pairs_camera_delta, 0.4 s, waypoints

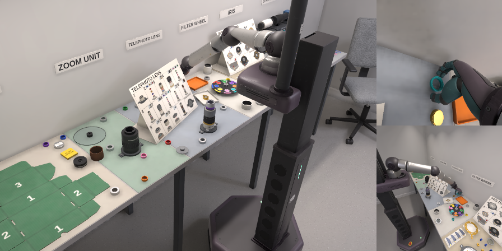R -71 -241 2169, -3 82 57, -45 -52 73, 54, tips 15 12 124, 24 82 125, 7 81 126, -10 40 66, -21 39 60. Base. Camera 1056, 3 -82 -57

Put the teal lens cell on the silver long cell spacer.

position x=+0 y=+1 z=+0 grip=-24 thumb thumb_x=+0 thumb_y=+12 thumb_z=+0 index index_x=+0 index_y=-13 index_z=+1 middle middle_x=+0 middle_y=-12 middle_z=+0 ring ring_x=+0 ring_y=+0 ring_z=+0 little little_x=+1 little_y=-1 little_z=+0 | base forward=+0 left=-1 turn_left=+0.0
